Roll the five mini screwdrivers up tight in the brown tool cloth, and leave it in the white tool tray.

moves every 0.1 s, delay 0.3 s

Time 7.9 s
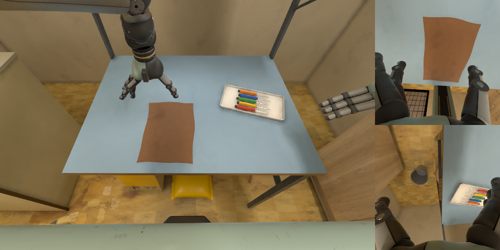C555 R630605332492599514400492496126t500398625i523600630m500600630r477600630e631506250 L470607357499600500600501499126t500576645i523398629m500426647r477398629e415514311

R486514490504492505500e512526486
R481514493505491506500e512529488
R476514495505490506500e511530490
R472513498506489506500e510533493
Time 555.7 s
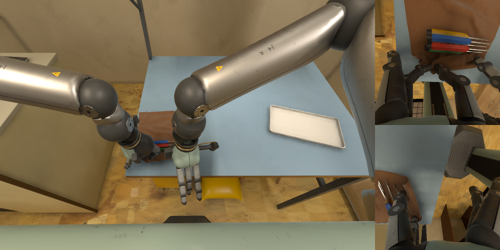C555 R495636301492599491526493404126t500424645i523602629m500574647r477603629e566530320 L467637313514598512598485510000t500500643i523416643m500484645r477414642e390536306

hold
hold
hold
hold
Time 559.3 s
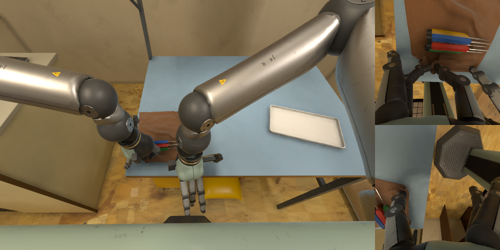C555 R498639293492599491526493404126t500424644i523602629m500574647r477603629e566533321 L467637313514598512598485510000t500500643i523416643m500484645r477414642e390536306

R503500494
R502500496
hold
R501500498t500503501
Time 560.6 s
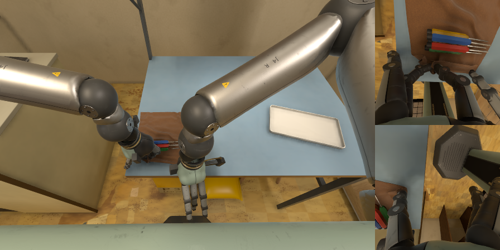C555 R499638290491599490526493404126t500425646i523602629m500574647r477603629e566533321 L467637313514598512598485510000t500500643i523416643m500484645r477414642e391536306

R499492508t500497499 L501500496
R499494509 L500500497
R498497509 L500499498
R498499506
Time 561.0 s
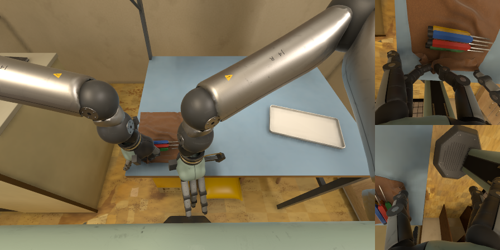C555 R499634292491599490526493404126t500427646i523602629m500574647r477603629e567530320 L467637311513598512598486510000t500500643i523416643m500484645r477414642e391535307

R500500502
hold
hold
hold
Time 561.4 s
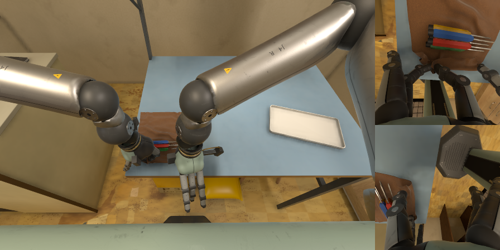C555 R498633296492599490526493404126t500425645i523602629m500574647r477603629e568529320 L467637311513598512598486510000t500500643i523416643m500484645r477414642e392536307

Rt500504500m500496500
Rt500507500m500492500
Rt500510500m500490500
Rt500511499m500490499
Rt500510499m500490499
Rt500508500m500489500
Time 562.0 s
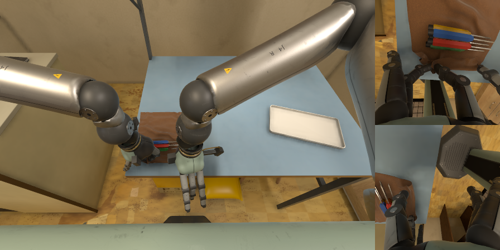C555 R498634296492599490526493404121t500429646i523602629m500568647r477603629e568530320 L467637311513598512599486510000t500500643i523416643m500484645r477414642e392535307

Rt500506500m500489500
Rt500506500m500488500
Rt500506500m500488500
Rt500507500m500488500
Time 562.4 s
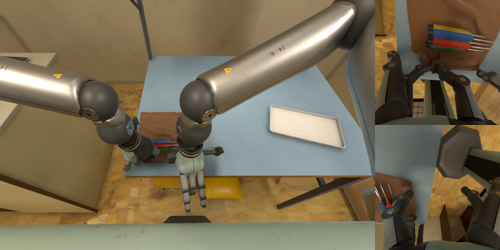C555 R498634296492599490526493404098t500440645i523602629m500556647r477603629e568530320 L467637311513598512598486510000t500500643i523416643m500484645r477414642e392535307

Rt500508499m500488500
Rt500509500m500488500
Rt500509500m500488500
Rt500509500m500488500
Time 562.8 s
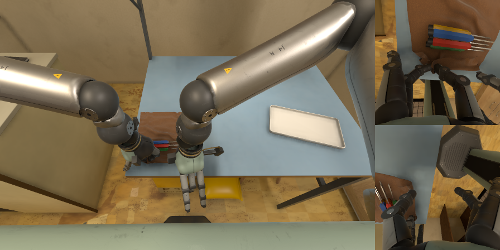C555 R498634296492599490526493404078t500446645i523602629m500542647r477603629e568530320 L467637311513598512598486510000t500500643i523416643m500484645r477414642e392535307

Rt500509500m500490500
Rt500509500m500495500
Rt500510500m500496500
Rt500511500
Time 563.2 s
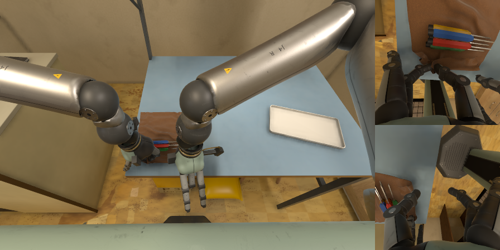C555 R498634296492599490526493404055t500456645i523602629m500528647r477603629e568530320 L467637311513598512598486510000t500500643i523416643m500484645r477414642e392535307

Rt500512500
Rt500502500m500498500
Rt500507498i500498502m500487496r500498502
Rt500502500i500500499m500501500r500500499
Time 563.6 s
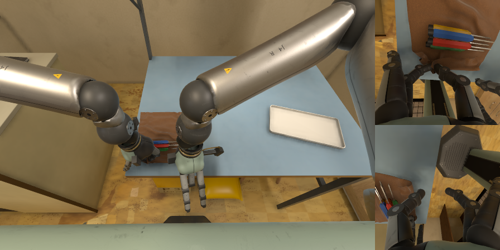C555 R498634296492599490526493404040t500466645i523602629m500523647r477603629e568530320 L467637311513598512598486510000t500500643i523416643m500484645r477414642e392535307

Rt500505500m500502501
Rt500502500m500502501
R500499500t500509498i500499500m500488496r500499500
R499499502500501500500t500502500i500504496m500502500r500504496
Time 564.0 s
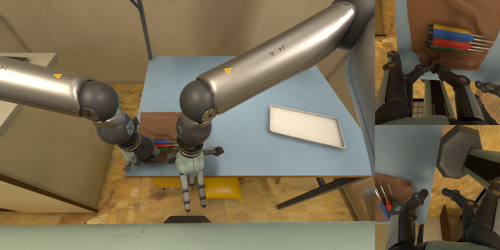C555 R498634296492599490526493404029t500472645i523601630m500518645r477601630e568530320 L467637311513598512598486510000t500500643i523416643m500484645r477414642e392535307

R499500503i500504496r500504496
R499500503501501500500t500499501i500504497r500507494
R499500503502501501500i500504496m500504501
R499500503501502501500r500504496
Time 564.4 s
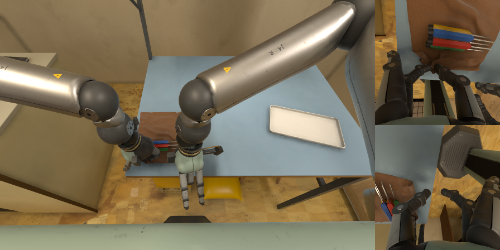C555 R498633296491599490525493403020t500477644i523597634m500514644r477597634e568529320 L467637311513598512598486510000t500500643i523416643m500484645r477414642e392535307

R500500502i500503497
R500499503501501500500
R499499503502501500500
R498500503
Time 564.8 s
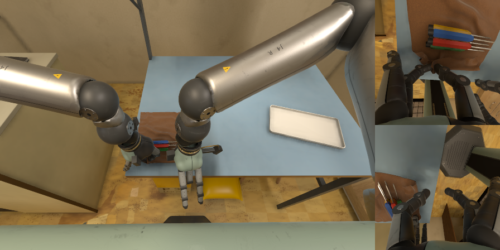C555 R497634298491599491523494403030t500475645i523600631m500523646r477602629e568530320 L467637311513598512598486510000t500500643i523416643m500484645r477414642e392535307

R499500503501501500500
R499500503
R499500502501501500500
R499500502501501500500
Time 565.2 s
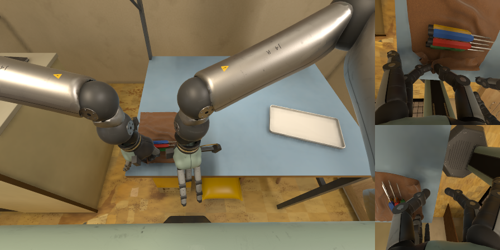C555 R496634300491599493522495402030t500475645i523602629m500523647r477602629e568530320 L467637311513598512598486510000t500500643i523416643m500484645r477414642e392535307

R499500503501501501500
R500499503501501501500
R500499503501502500500
R499500503
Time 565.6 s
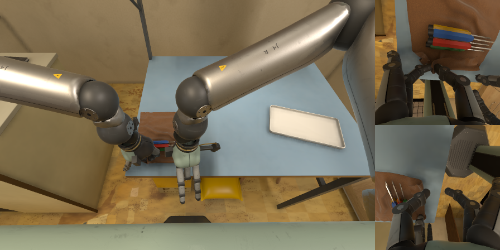C555 R496634302491599495520497402030t500475645i523602629m500523647r477602629e567530320 L467637311513598512598486510000t500500643i523416643m500484645r477414642e392535307

R499500502501501500500
R499500502
R499499503501501500500
R499500503501501501500
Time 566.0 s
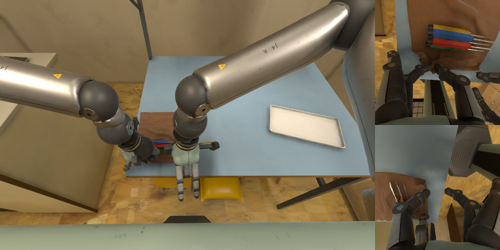C555 R495634303490599496518498402030t500475645i523602629m500523647r477602629e567530320 L467637311513598512598486510000t500500643i523416643m500484645r477414642e392535307

R499500503501501501500
R500500503501501500500
R499499503501501500500
R499499503501502500500
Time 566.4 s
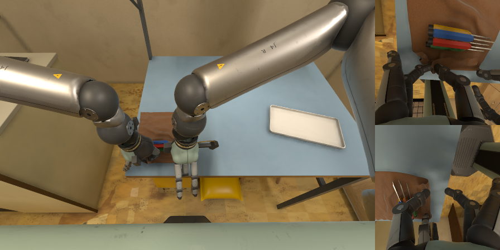C555 R494634305489599497517499401030t500475645i523602629m500523647r477602629e567530320 L467637311513598512598486510000t500500643i523416643m500484645r477414642e392535307

R499500503
R499500503501501500500
R499500503502501501500
R499499503
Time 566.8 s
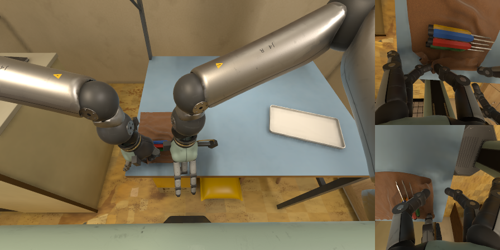C555 R494634307490599499515500401030t500475645i523602629m500523647r477602629e566530320 L467637311513598512598486510000t500500643i523416643m500484645r477414642e392535307

R500499502501501500500e497496499
R499500502e497497500
R499500502501501500500
R499500503
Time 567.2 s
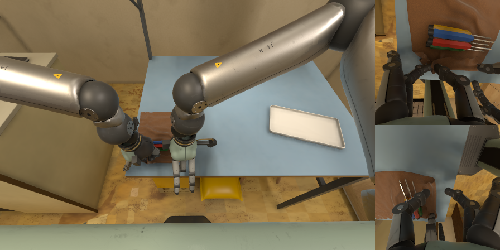C555 R493635309489599501513502401030t500475645i523602629m500523647r477602629e566530320 L467637311513598512599486510000t500500643i523416643m500484645r477414642e392535307

R500499503501501500500
hold
hold
hold
